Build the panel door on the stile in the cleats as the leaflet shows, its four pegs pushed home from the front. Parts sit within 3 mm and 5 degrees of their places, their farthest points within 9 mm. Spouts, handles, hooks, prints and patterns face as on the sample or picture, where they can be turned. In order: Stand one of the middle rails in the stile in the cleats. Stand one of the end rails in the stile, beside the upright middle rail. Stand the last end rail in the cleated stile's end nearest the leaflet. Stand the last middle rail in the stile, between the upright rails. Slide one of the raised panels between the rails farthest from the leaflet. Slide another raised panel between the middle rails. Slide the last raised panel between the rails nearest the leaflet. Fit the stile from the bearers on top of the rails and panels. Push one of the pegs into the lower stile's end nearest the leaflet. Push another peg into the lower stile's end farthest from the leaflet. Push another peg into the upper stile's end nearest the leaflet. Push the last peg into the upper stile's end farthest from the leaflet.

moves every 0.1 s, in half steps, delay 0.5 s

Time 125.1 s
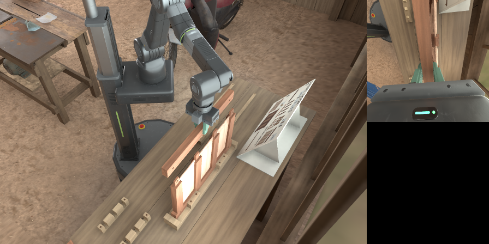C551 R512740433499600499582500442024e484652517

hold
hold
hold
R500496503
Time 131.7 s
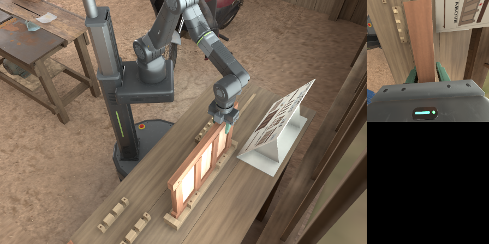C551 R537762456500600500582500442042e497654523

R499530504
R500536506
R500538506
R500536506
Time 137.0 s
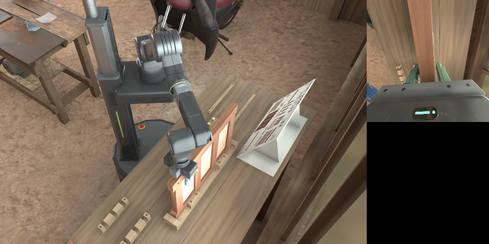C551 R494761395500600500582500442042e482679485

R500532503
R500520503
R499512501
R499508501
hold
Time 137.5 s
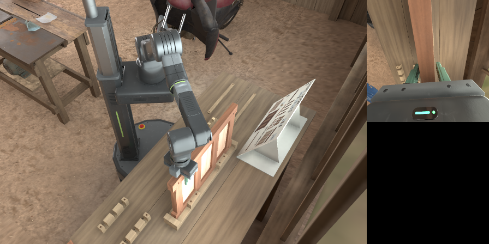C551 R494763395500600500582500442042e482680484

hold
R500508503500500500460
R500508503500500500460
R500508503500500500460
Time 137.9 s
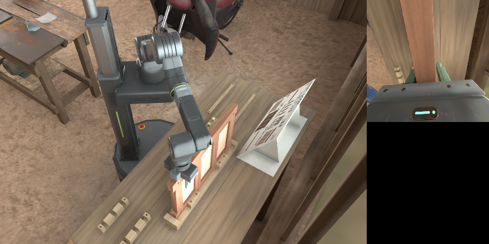C551 R494767395500600500582500442042e483681483

hold
R499508501500500500476
hold
R500510503
R499514504
R500518506499500501500
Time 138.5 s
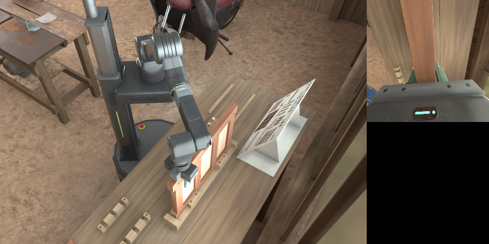C551 R494767395500600500582500442024e483681483

R502522504
R503524506497500503500
R505526510496500504500
R506526511
R508528512495500506500
hold
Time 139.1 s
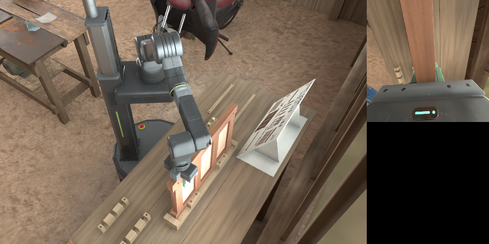C551 R494767395500600500582499442024e483681483

hold
hold
R508528510493498507500
R510528512
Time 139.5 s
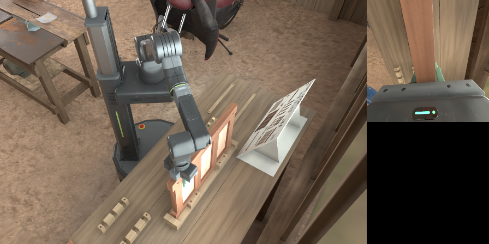C551 R494767395501600499581499442024e483680484

R510528512492498509500
R512528514
R509528511492500509500
hold
hold
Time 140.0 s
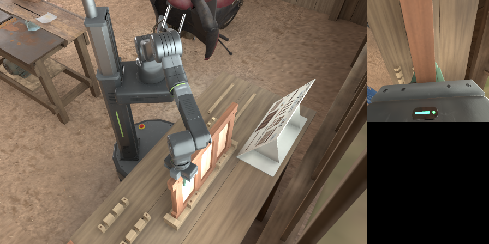C551 R494767396501600499582499442024e483680484

R506526508495500506500
R504522504496500504500
R503520503500500503500
R501516501501500501500
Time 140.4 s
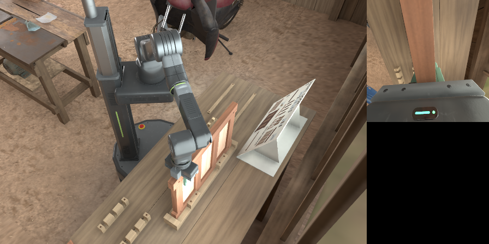C551 R495767396501600499582499442024e483679485

R501512501
R500508503
R500504503
R500502503
hold
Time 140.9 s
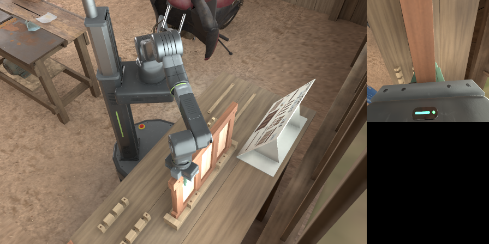C551 R495767396500600499582499442024e483680484

R499502501
hold
hold
R499502501500500500516
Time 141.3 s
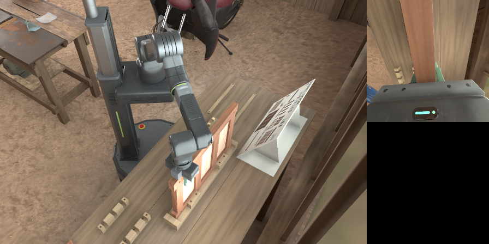C551 R495767396500600499582500442024e483680484

hold
hold
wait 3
R497490500
R497466500
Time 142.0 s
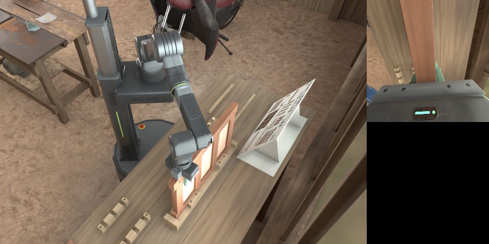C551 R495767396500600499582500442040e483680484

R499442501
R499428504
R500424503
R500422503
R504426517504496501500
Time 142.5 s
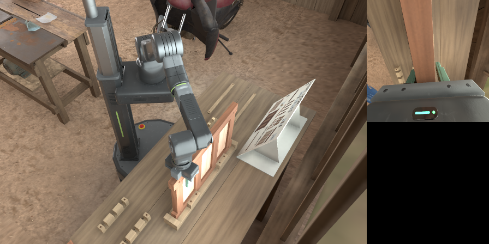C551 R495762396500600499582500442040e483679485

R508432545507488504500
R515448576510478504500
R517468600514470505500
R519488610516468506500
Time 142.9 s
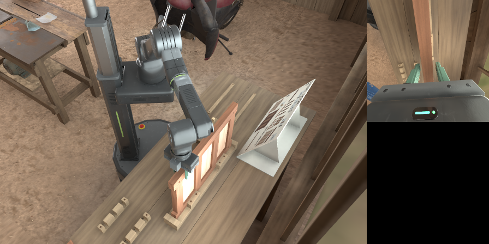C551 R495748396500600499582500442040e482676487

R518502614516468506500
R518512614516466506500
R518520611516466506500
R518526608516468506500
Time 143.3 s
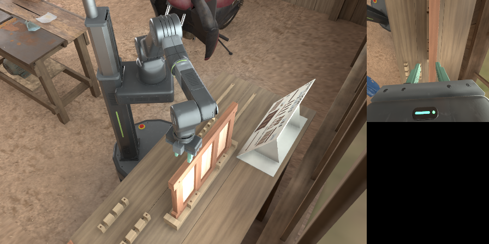C551 R497737410497600507589506455040e482666497

R520532605513468506500
R523538602513468506500
R524542601513470506500
R527544598513470506500
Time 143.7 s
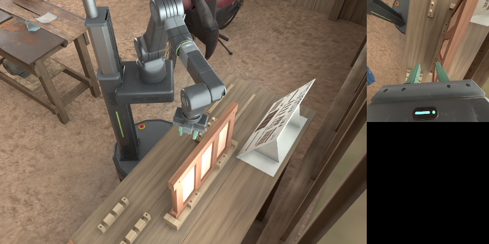C551 R501739434489598516597514480040e484656510

R530544595512470505500
R533544595512470505500
R533544595512470505500
R534544593510470507500
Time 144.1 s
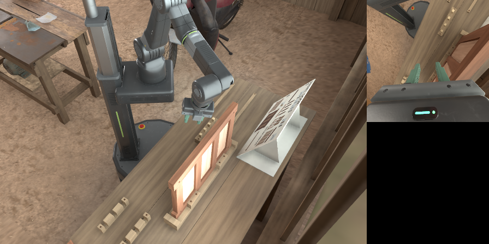C551 R506748456480596522598520505040e487651520

R534544593512470508500
R535548592513470506500
R534552588516470506500
R532554581517470508500
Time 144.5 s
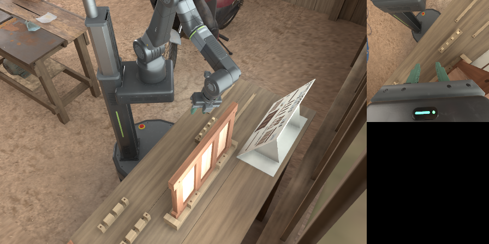C551 R513757476470593524593523528040e492650528

R532558572520470508500
R530564562523472507500
R528570550527474506500
R526578537529476504500
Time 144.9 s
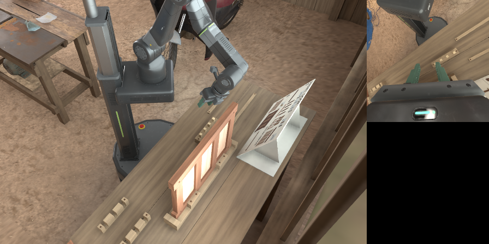C551 R521768495460588524583524551040e502652533

R524586527531480504500
R519586520529484504500
R513582515523488502500
R506566508517492499500
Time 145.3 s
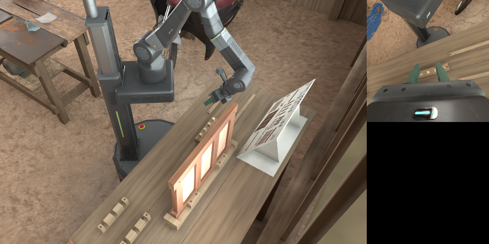C551 R527782508449581529568518571040e517662533

R502544504510496498500
R500524503
R499512501
R499506501500500500500
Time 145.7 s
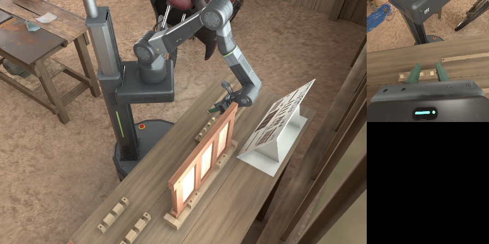C551 R532800513442572537558504582040e532679527

hold
hold
hold
R499518501500500500490
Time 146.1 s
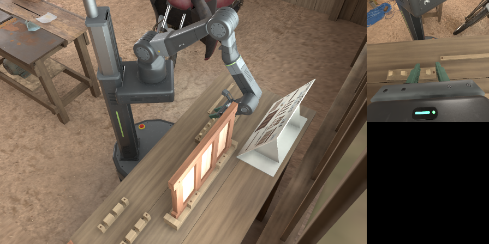C551 R533807513442571539556500583040e536685525

R499538499
R500540497
R499528499499502499500
R499516501
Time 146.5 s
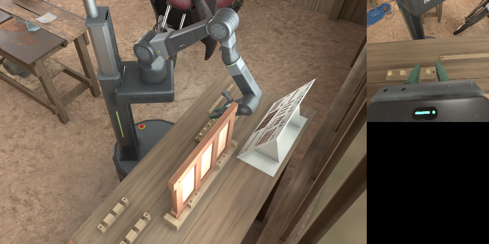C551 R533808513441571540556500583040e536686525

R499508501
hold
hold
hold
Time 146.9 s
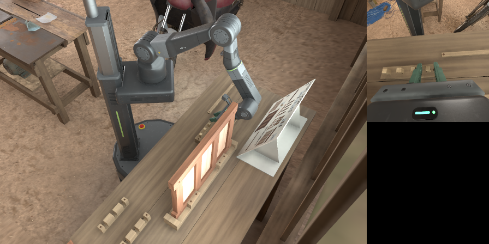C551 R533815513442571540557500582030e539692523

R497498503500500500470
hold
hold
hold
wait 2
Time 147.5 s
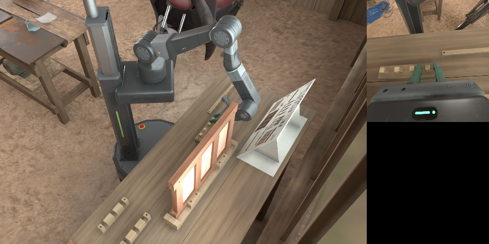C551 R533816513442571540557500582030e539693522

R499488501
R499468501
R499450501499500499500
R497442500496500496500
R500450497490498488500
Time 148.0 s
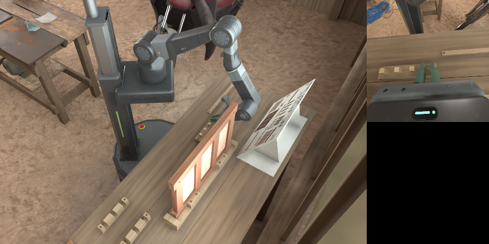C551 R533816513442571540557500582012e539692523

R501470493484498480500
R502490489479498473500
R502502486476498470500
R501506482476498470500
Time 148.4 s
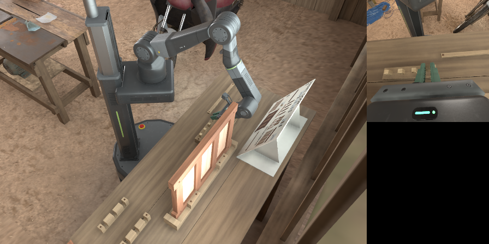C551 R533809513442572539557500582012e535685525

R500506479477498468500
R499506475477498468500
R496504472477498468500
R494502471479500467500
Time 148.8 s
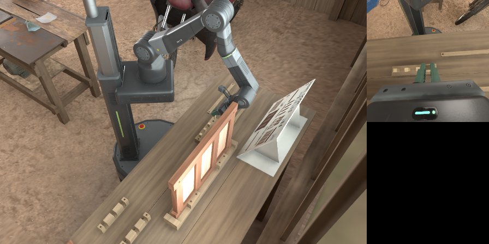C551 R533804511455584529556502583012e528673529

R493502469479500467500
R492502471479500467500
R493502472480500468500
R495502473480500468500
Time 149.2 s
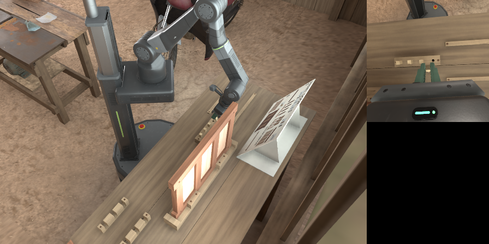C551 R534806505475596513555503583012e521666531

R493504475479500467500
R495504476480500466500
R496506475479500467500
R496510469479502467500
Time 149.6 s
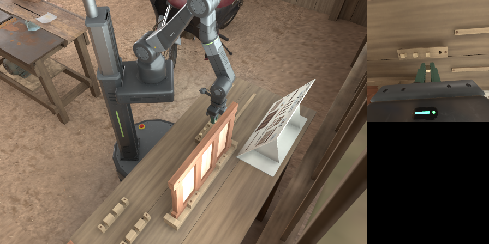C551 R533806499499600498556502583012e515662530

R494514468479502470500
R494516468479500470500
R494520468477500468500
R496522469479500470500
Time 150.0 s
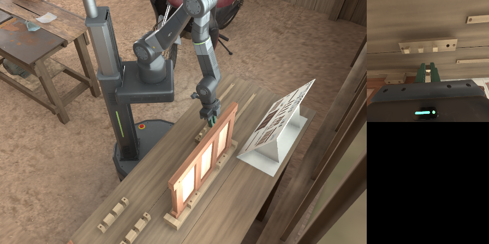C551 R532808492526595482556501583012e513662526

R503522470482502473500
R507516474486502479500
R513510480492500488500
R513504485495500493500
